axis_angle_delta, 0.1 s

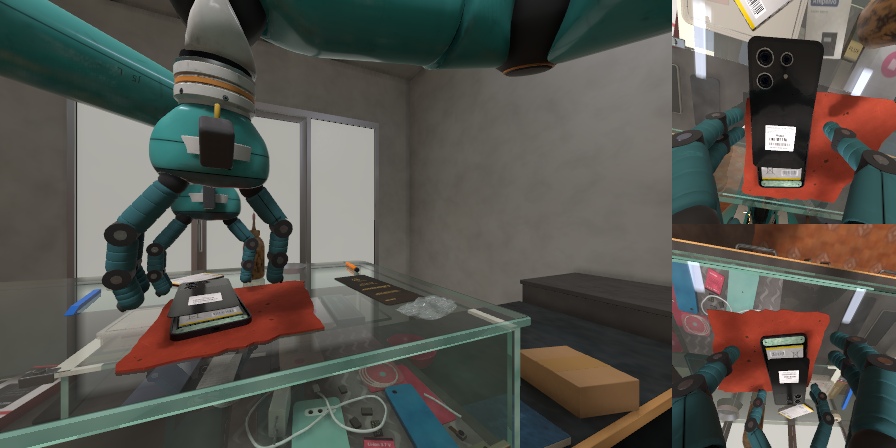R 436 -8 63, 21 4 -98, -15 99 1, 100, tips 0 -59 146, 12 58 147, -12 58 147. L 574 15 33, 0 0 -100, 16 -99 0, 88, tips 0 53 145, 12 -52 146, -12 -52 146. Base. Head -22 0. Camera 192 -34 113, 92 -38 0, -38 -92 0

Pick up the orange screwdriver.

right position: 0.0 0.0 0.0; gripper: 10.0; thumb: 0.0 0.0 0.0; index: 0.0 0.0 0.0; middle: 0.0 0.0 0.0
left position: -0.8 -0.1 2.0; rotation: 0.38 0.92 0.00 0.5; gripper: 8.8; thumb: 0.0 0.0 0.0; index: 0.0 0.0 0.0; middle: 0.0 0.0 0.0
base: 0.0 0.0 0.0
